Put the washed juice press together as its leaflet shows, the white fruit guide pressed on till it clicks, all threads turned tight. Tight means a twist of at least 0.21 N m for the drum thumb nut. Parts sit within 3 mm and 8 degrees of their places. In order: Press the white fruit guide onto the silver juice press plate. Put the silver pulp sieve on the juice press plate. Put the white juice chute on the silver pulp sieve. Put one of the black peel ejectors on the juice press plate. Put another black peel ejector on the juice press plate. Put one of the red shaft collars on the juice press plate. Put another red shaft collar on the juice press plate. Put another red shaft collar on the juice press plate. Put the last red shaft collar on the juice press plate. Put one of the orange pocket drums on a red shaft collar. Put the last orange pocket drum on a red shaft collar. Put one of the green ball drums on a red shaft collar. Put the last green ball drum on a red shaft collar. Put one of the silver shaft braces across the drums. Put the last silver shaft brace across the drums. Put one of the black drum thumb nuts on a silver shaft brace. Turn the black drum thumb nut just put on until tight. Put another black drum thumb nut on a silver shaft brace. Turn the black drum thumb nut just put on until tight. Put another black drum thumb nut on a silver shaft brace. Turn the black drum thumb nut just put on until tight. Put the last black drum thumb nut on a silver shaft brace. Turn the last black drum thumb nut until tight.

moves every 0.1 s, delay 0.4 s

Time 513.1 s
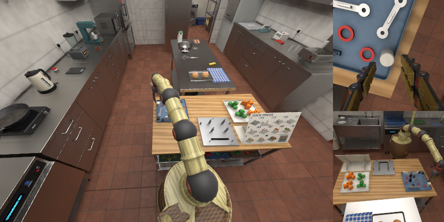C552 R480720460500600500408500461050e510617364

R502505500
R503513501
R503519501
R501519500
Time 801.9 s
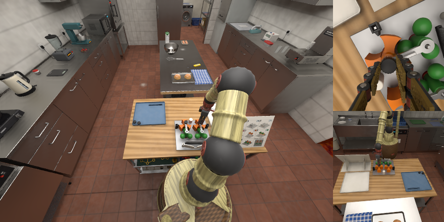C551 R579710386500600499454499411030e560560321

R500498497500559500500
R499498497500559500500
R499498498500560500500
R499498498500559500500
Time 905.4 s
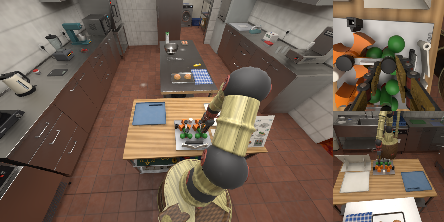C551 R580710364499600499500499400030e559553310

R500498498500558500500
R500498498500559500500
R500498498500559500500
R499498498500558500500
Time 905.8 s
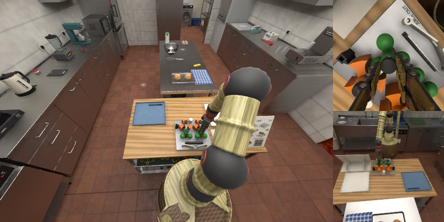C551 R580710364500600499428499430030e559553310

R499498498500558500500
R499498498500558500500
R499498498500558500500
R499498498500558500500
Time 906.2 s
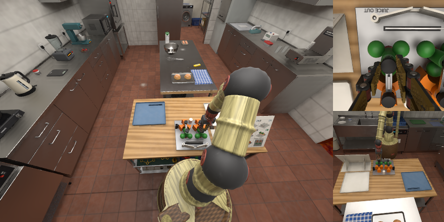C551 R580710364500600499400500504030e559553310

R499498498500559500500
R499498498500559500500
R499498498500558500500
R499498499500558500500
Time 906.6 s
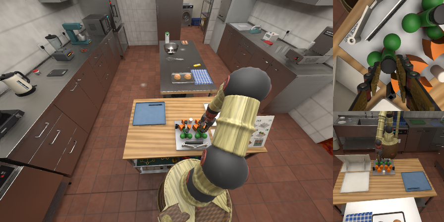C551 R580710364500600499434500575030e559553310

R499498499500558500500
R499498499500558500500
R499498499500558500500
R499498499499559500500
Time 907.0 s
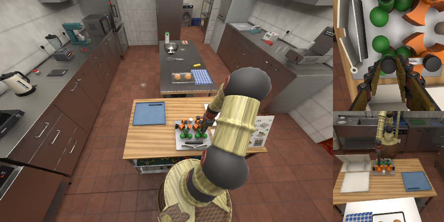C551 R580710364500600499509501600030e559553310

R499498499499559500500
R500498499500559500500
R500498499501555500500
R500498499500536500500
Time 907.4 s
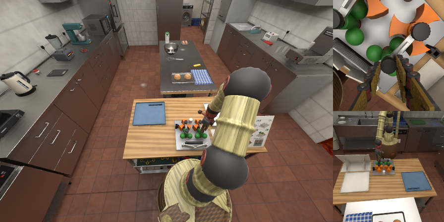C551 R580710364500600500578500563030e559553310

R500498499500515500500
hold
hold
R500498499500500500510
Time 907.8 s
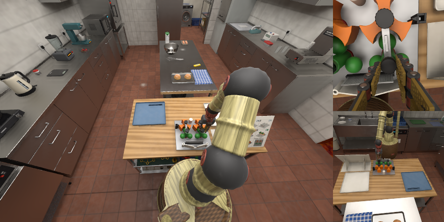C551 R580710364500600499599500490030e559553310

R500498499500500500507
hold
hold
hold
hold
